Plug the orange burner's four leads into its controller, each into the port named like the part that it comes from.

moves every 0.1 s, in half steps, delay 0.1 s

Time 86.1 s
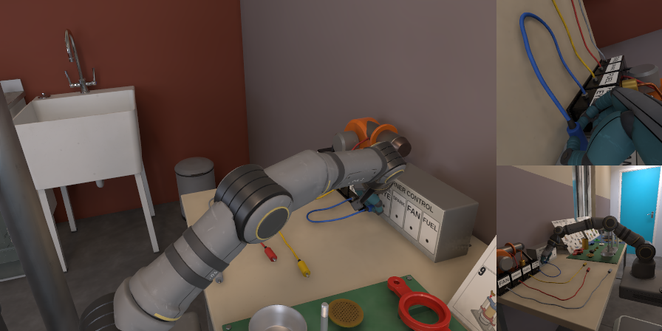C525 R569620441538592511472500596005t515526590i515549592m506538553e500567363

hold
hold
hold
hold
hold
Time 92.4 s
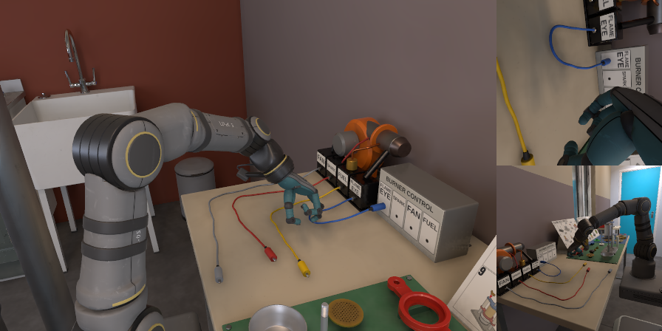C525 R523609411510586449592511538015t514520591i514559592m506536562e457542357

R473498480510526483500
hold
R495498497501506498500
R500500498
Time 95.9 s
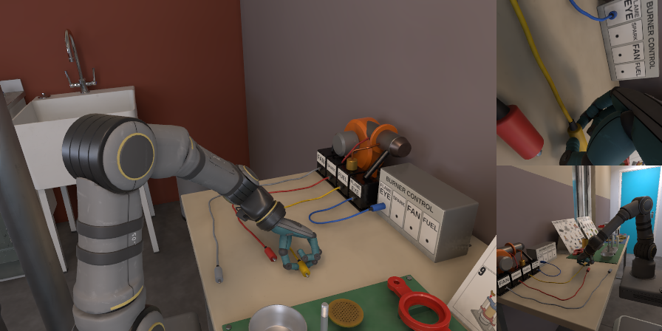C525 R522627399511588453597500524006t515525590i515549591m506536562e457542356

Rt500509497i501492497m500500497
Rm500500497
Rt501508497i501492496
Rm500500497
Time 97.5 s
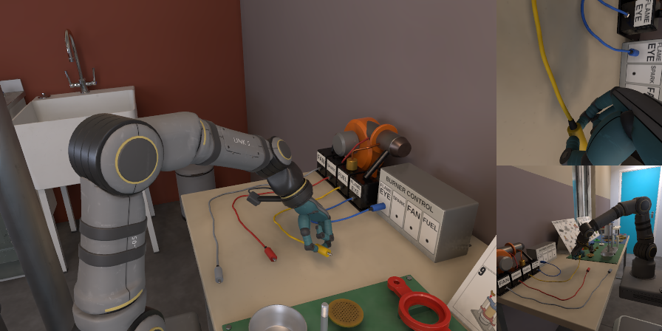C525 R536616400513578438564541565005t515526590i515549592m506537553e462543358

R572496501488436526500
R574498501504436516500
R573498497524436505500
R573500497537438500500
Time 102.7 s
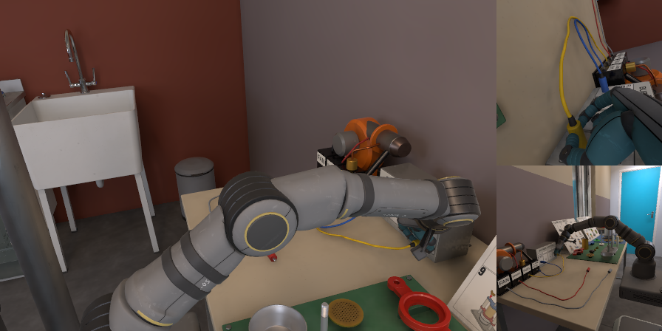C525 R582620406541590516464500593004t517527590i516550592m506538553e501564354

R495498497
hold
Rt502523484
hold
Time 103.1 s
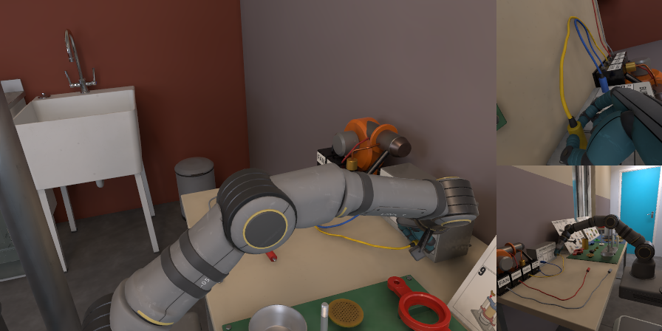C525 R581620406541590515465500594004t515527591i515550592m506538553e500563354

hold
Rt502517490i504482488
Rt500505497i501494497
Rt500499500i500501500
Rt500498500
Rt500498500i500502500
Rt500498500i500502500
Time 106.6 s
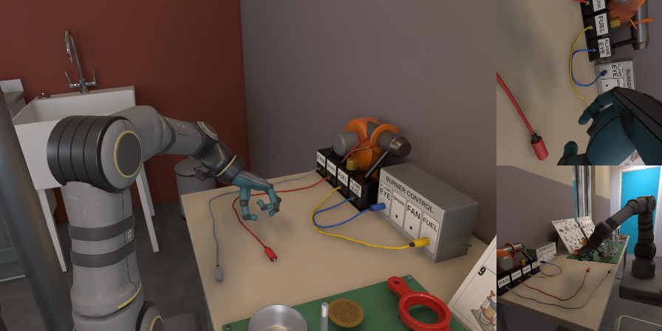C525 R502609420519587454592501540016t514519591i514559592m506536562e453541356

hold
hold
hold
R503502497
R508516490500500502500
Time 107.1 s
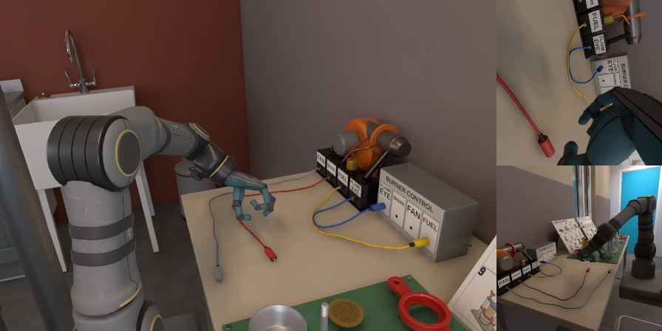C525 R501609420519587455593499537016t514519591i514559592m506536562e453541356

R514534482
R522556472
R527572465500498502500
R525570465
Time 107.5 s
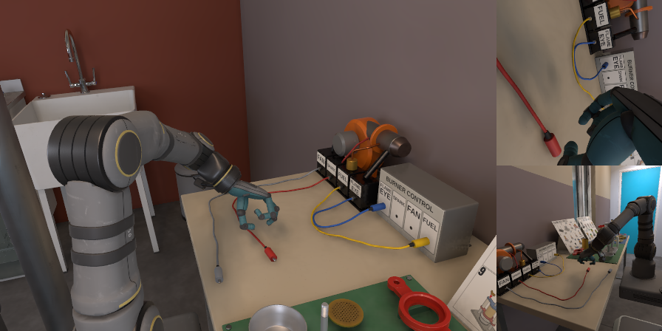C525 R503617417518588455593500537016t514519591i514559592m506536562e454541356

R520558471
R513542478
R510532483
R505520488
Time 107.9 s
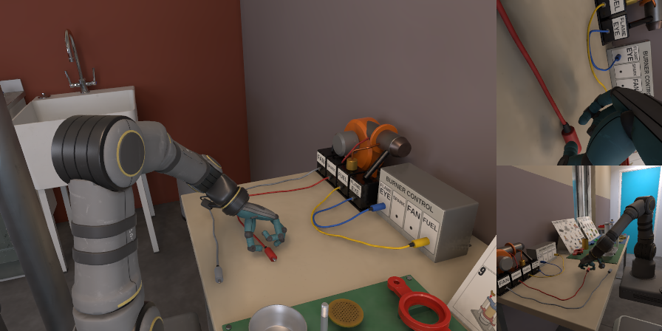C525 R506626412518588455592501538016t514519591i514559592m506536562e454542357

hold
R501502496
R501500498t500503500i500497500
Rt500505500i500495500
Ri500495500
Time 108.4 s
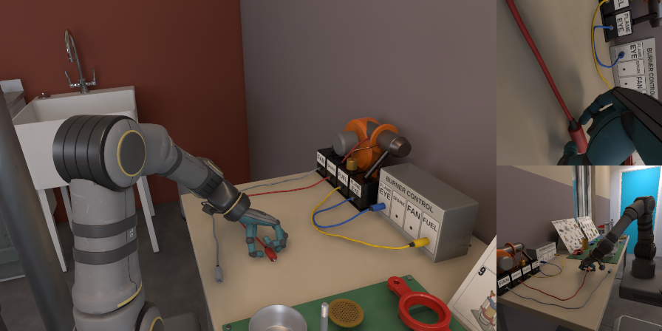C525 R506627412518588455592501538014t514521591i514558592m506536562e454542357

Ri501494500
Ri501494500
Rt501502500i501494500
Rt500502500i500494500
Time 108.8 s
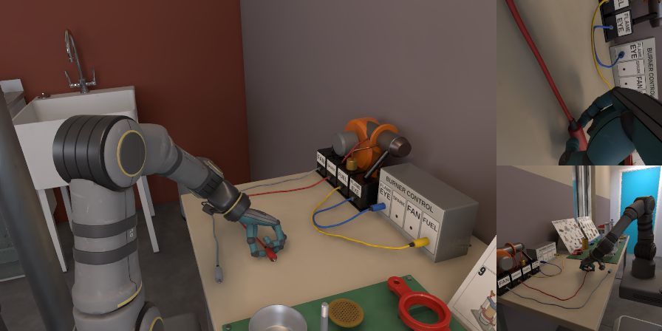C525 R506627412518588455592501538007t514524591i515551592m506536562e454542357

Rt500500499i500498498
Rt500504497i501496496m500500498
Rt501508496i502493495m500500497
hold
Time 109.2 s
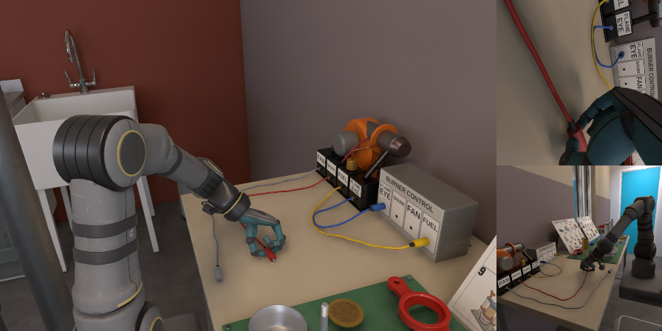C525 R506627412518588455592501538005t514525590i515549591m506536561e454542357

Rt501508497i502492496m500500497
Ri501491496m500500497
hold
Rm500500497
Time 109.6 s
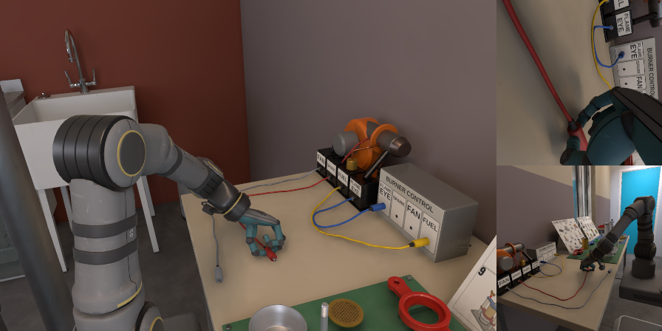C525 R506627412518588455592501538005t515526590i516549592m506536557e454542357

hold
hold
R502482500499498502500m500501498
R504466499497492505500
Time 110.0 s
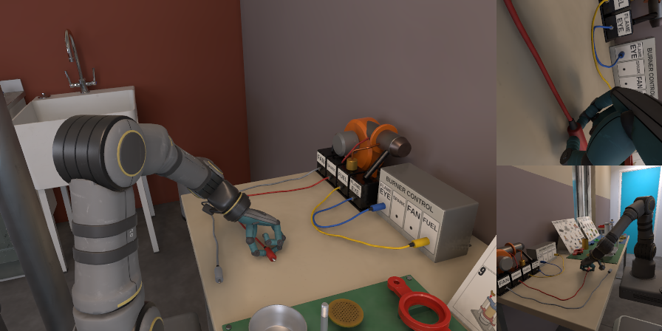C525 R506627412518588455592501538005t515526590i516549592m506536555e454542357

R511452502489478513500
R522450505479462523500
R544460512472450529500
R568472519469444532500
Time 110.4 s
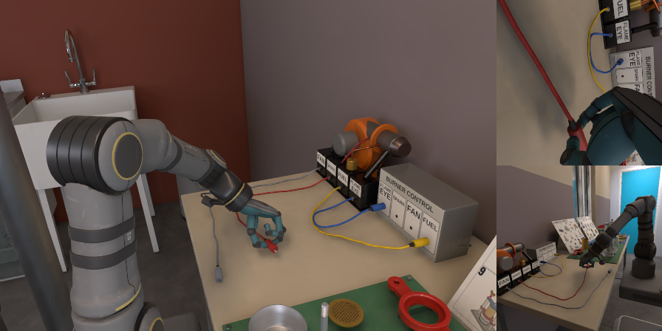C525 R509619412517585450584515553005t515526590i516549592m506537553e455541354

R583484521469442532500
R588488523469442534500
R588492523471442534500e536524565
R588494523472442531500
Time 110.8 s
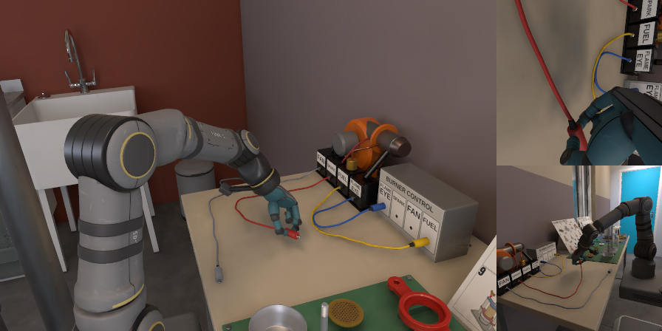C525 R521616416518579441562537569005t515526590i516549592m506537553e460543362

R587494521487442522500
R589496518503442514500
R588498516524442505500
R590502514537442500500
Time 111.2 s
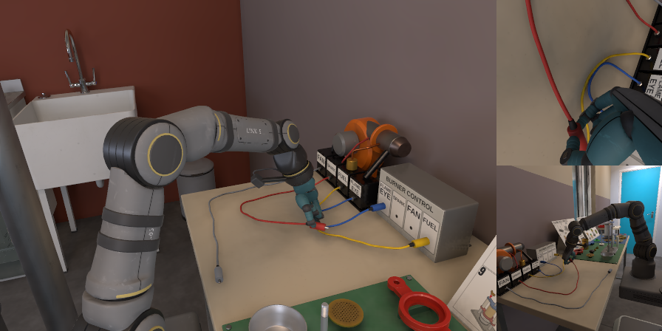C525 R538616420529579446527547584005t515526590i516549592m506537553e467547368

R590502514546444495500
R593504513548444495500
R593508513550446494500
R591512511548446495500
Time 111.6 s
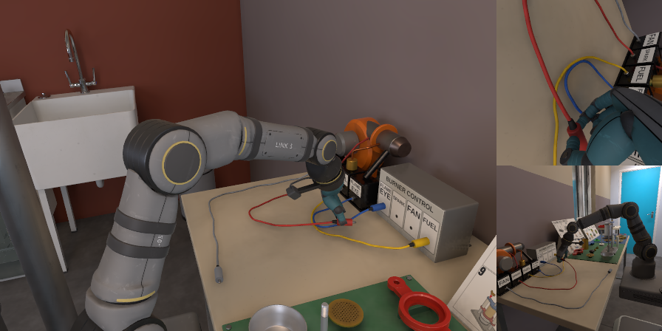C525 R551617423542587475502527596005t515526590i516549592m506537553e476548363

R580514510544452496500
R568514509538460495500
R554510510526474498500
R541506509514486499500
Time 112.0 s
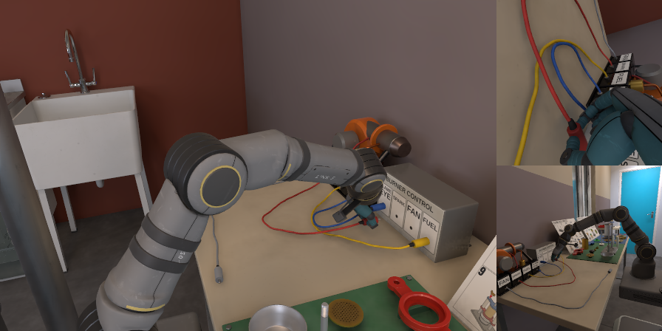C525 R564619426546588508477504597005t515526590i516549592m506537553e489554358

R527502508
hold
hold
hold
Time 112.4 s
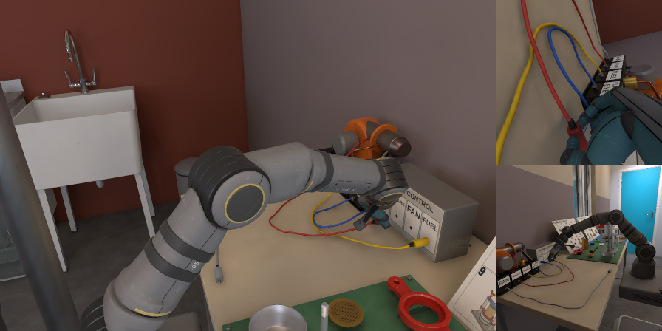C525 R569620428546588513473500596005t515526590i516549592m506537553e492557359

R504498499
R509498502500498502500
R513496503
R514498505499496502500
R515496505
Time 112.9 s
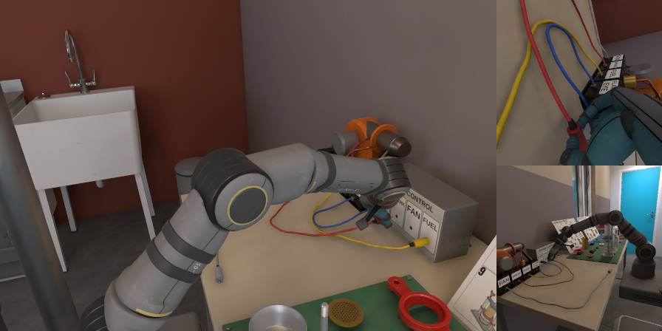C525 R570620428545588513472500596005t515526590i516549592m506537553e494558359

R517500504
R517498502
R515500501
hold
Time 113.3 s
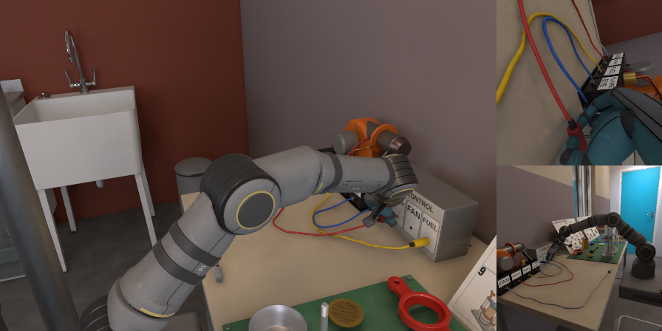C525 R573620429544589513471500596005t515525590i516549592m506537553e496561360

hold
hold
R506498499t500510495i502489494
R508498498t501518490i503483488
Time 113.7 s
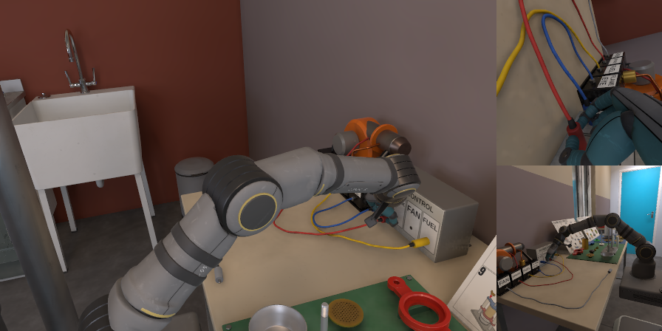C525 R573620429544589513471500596005t516525590i517549592m506537553e496561361

Rt502523486i504479483
Ri502479483
Rt502524485i504477482
Rt502525484
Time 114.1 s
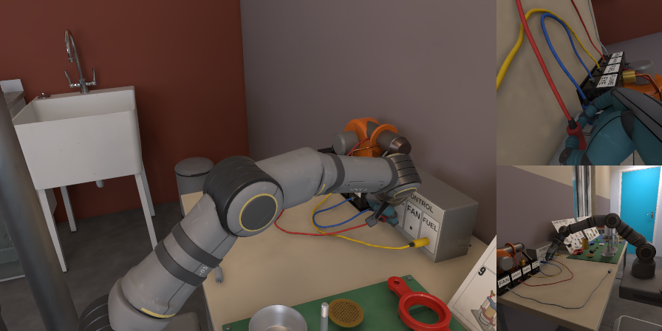C525 R573620429544589513471500596005t516526591i516549592m506537553e496561361

Rm500500499
hold
R507500496500498500500
R511500493502496500500
R515500492501494498500
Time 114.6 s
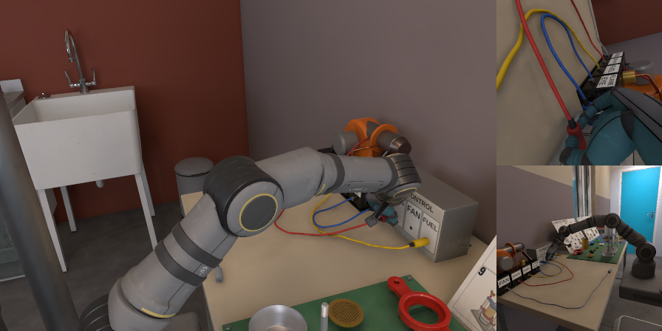C525 R573620429544589513470500595005t516526591i515549592m506537553e497562361

R519500492
R521500493
R525500494
R527502494500502500500
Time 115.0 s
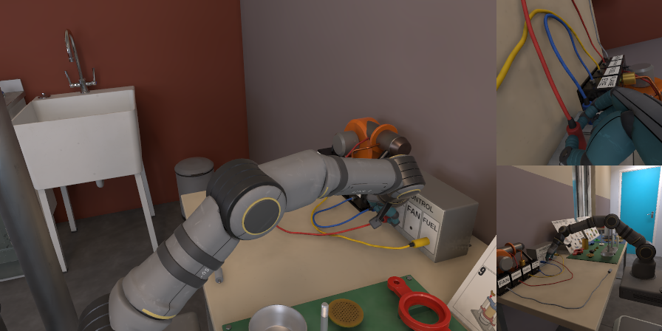C525 R574619429544588515467500595005t516526591i516549592m506537553e498563361

hold
hold
R515500492
R509500494
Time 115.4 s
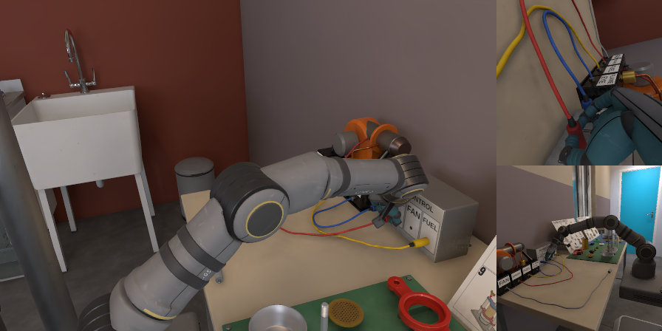C525 R575620429544589515467500594004t517526591i516549593m506537553e499564361

R505500495
R501500494
R499500494
hold
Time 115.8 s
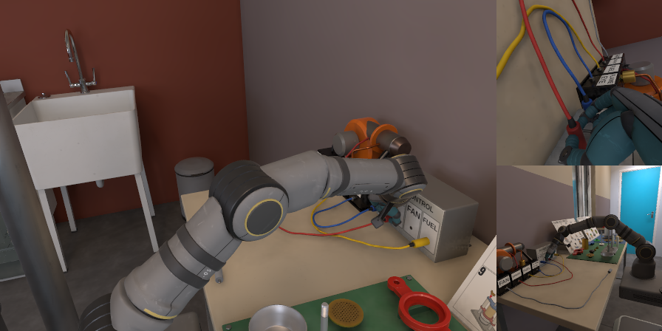C525 R575620429544588515468500595004t516526591i515549593m506537553e498563361

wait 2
Rt502517490i504483488
Rt500504498i501495498
Rt500499500i500501500
Rt500498500
Rt500498500i500502500
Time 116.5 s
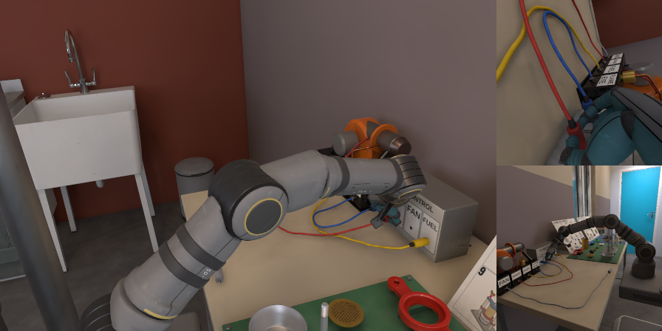C525 R575620429544588515468500595006t515526591i515551593m506537553e498563360

Rt500497500i500502500
Rt500495500i499507499m500499502
Rt499498500i499507498m500500505
Ri499505498m500500505
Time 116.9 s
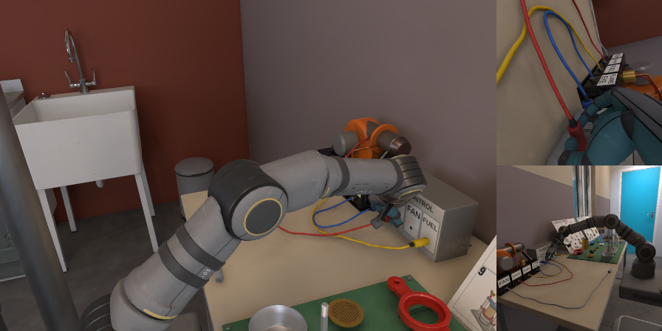C525 R575620429544588515468500595012t515522591i515555593m506537553e498563360

Ri500500499m500500505
R498494499m500500505
R489480496
R478466493498502500500t500498500i500502500m500500503
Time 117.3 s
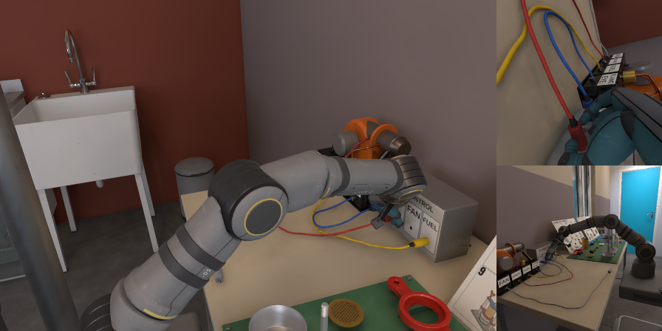C525 R575619429544588515468500595013t514522591i514557591m506537560e497562360

R459456491494508501500
R440456489484520502500
R415464487472536504500
R396472486462550505500
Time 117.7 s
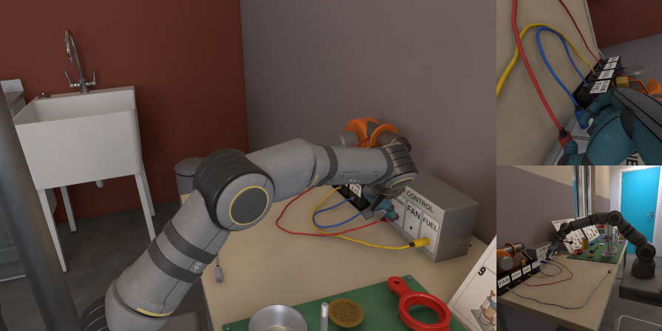C525 R568613427545589508474505597015t514520591i514559591m506537562e488554360

R383478482458558506500
R380480481456560504500
R382482480454562505500
R387486482454562505500
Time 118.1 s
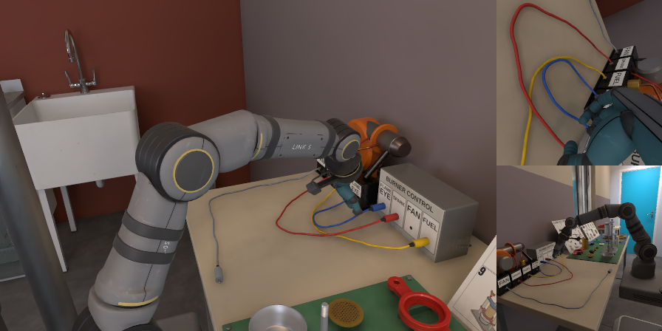C525 R548610423539588474505527596016t514520591i514559591m506537562e471546362

R389488483453564503500
R389488481457564502500
R386488480472564494500
R383490476489564486500
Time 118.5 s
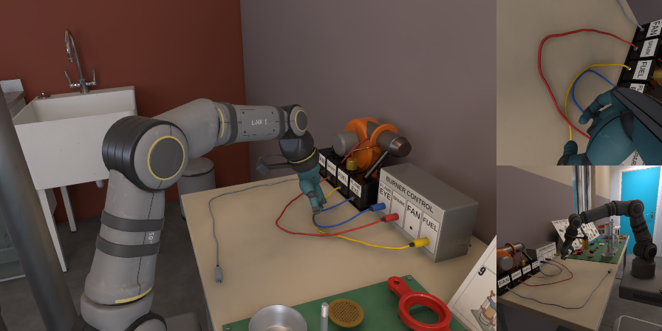C525 R529607419522578442536549579016t514520591i514559591m506537562e463545364

R379492473505564476500
R376492472515562470500
R374492470520562464500
R374494470522562464500
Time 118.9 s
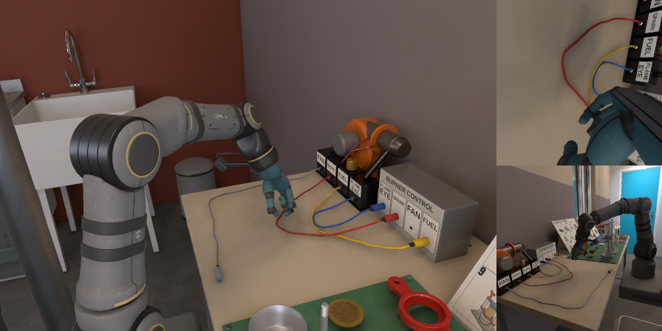C525 R508606415510578438568540562016t514520591i514559591m506537562e455541355

R374496470524562463500
R378498471524562463500
R387498473522558464500
R400498476517552469500
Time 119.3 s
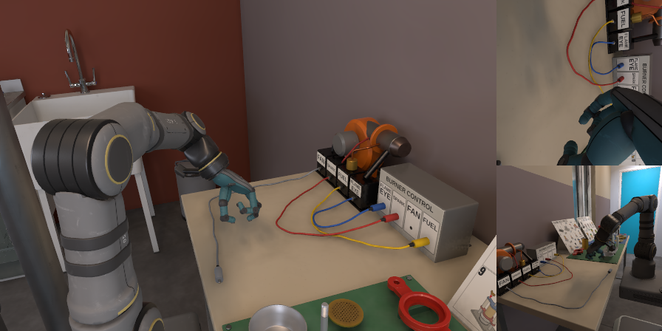C525 R485606410507585448593512534016t514520591i514559591m506537562e452540348

R424498483513540476500
R450498487509526486500
R474500494504514493500
R489500496
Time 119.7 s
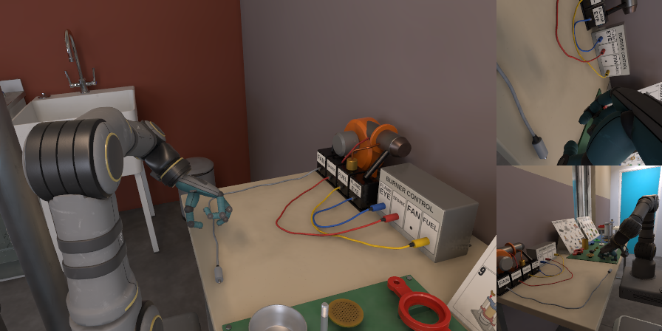C525 R475606408508588453599500517016t514520591i514559591m506537562e451540348

hold
hold
hold
R506512492
R511526485
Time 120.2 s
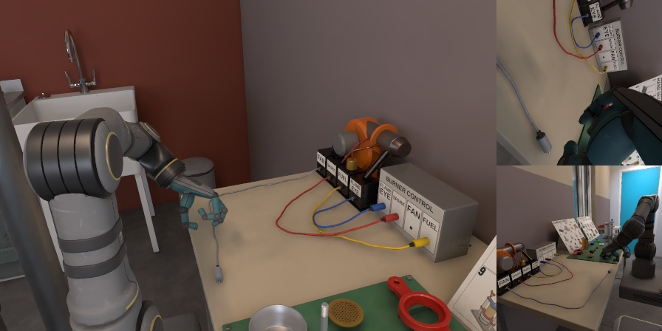C525 R474606408508588453599500516016t514520591i514559591m506537562e450540348

R521552475
R527572467500500502500
R528578463
R525570465
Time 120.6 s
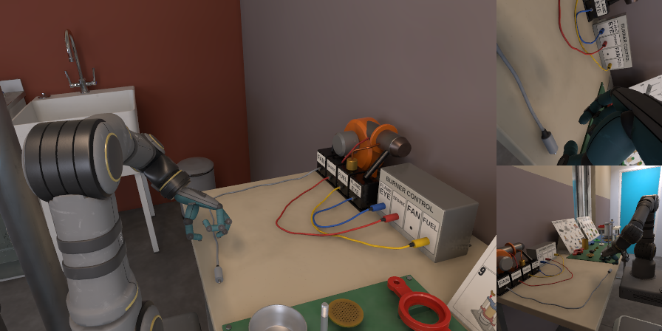C525 R477615404507588453599500516016t514520591i514559591m506537562e451540348

R518556471
R511544477
R506534480
R505526485500502500500
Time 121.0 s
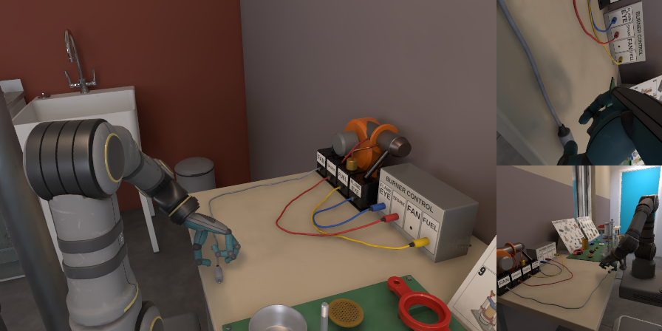C525 R480624399507588453599500516016t514520591i514559591m506537562e451540348

hold
hold
R501500498
R501500498t500503500i500497500
